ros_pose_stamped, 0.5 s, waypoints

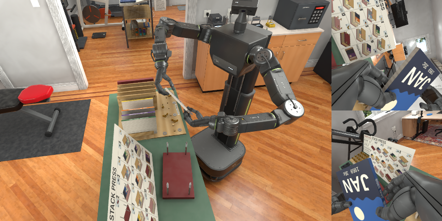R 595 81 343, -27 72 -64, 95 8 -31, 22, tips 13 22 105, 18 57 105, 3 56 105, -10 56 102, -24 58 92. L 579 193 292, 4 -96 27, -88 10 47, 3, tips 14 -29 104, 19 -45 106, 4 -45 105, -10 -44 101, -22 -41 91. Base. Camera 1044 705 922, -41 -61 -68, -82 57 -2
right_pose: {position: {x: 0.5948, y: 0.0814, z: 0.3434}, orientation: {x: -0.660, y: -0.621, z: -0.164, w: 0.390}}
right_gripper: {position: 0.0215}
right_thumb: {thumb_x: 0.0128, thumb_y: 0.0220, thumb_z: 0.1046}
right_index: {index_x: 0.0179, index_y: 0.0565, index_z: 0.1053}
right_middle: {middle_x: 0.0032, middle_y: 0.0557, middle_z: 0.1052}
right_ring: {ring_x: -0.0100, ring_y: 0.0561, ring_z: 0.1019}
right_little: {little_x: -0.0236, little_y: 0.0579, little_z: 0.0920}
left_pose: {position: {x: 0.5794, y: 0.1929, z: 0.2919}, orientation: {x: 0.526, y: -0.294, z: 0.418, w: 0.680}}
left_gripper: {position: 0.0033}
left_thumb: {thumb_x: 0.0136, thumb_y: -0.0290, thumb_z: 0.1043}
left_index: {index_x: 0.0189, index_y: -0.0452, index_z: 0.1056}
left_middle: {middle_x: 0.0036, middle_y: -0.0446, middle_z: 0.1047}
left_ring: {ring_x: -0.0097, ring_y: -0.0440, ring_z: 0.1013}
left_little: {little_x: -0.0222, little_y: -0.0411, little_z: 0.0914}
base: {forward: 0.0000, left: 0.0000, turn_left: 0.000}

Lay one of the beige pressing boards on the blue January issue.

right_pose: {position: {x: 0.6117, y: -0.0183, z: 0.3198}, orientation: {x: -0.572, y: -0.786, z: -0.106, w: 0.209}}
right_gripper: {position: 0.0195}
right_thumb: {thumb_x: 0.0128, thumb_y: 0.0233, thumb_z: 0.1046}
right_index: {index_x: 0.0179, index_y: 0.0550, index_z: 0.1053}
right_middle: {middle_x: 0.0032, middle_y: 0.0547, middle_z: 0.1052}
right_ring: {ring_x: -0.0100, ring_y: 0.0562, ring_z: 0.1018}
right_little: {little_x: -0.0235, little_y: 0.0580, little_z: 0.0919}
left_pose: {position: {x: 0.5998, y: 0.2489, z: 0.2495}, orientation: {x: 0.576, y: -0.115, z: 0.407, w: 0.700}}
left_gripper: {position: 0.0000}
left_thumb: {thumb_x: 0.0152, thumb_y: -0.0579, thumb_z: 0.0903}
left_index: {index_x: 0.0160, index_y: -0.0281, index_z: 0.0974}
left_middle: {middle_x: 0.0039, middle_y: -0.0386, middle_z: 0.1017}
left_ring: {ring_x: -0.0101, ring_y: -0.0439, ring_z: 0.1008}
left_little: {little_x: -0.0218, little_y: -0.0399, little_z: 0.0910}
base: {forward: 0.0003, left: 0.0000, turn_left: 0.001}
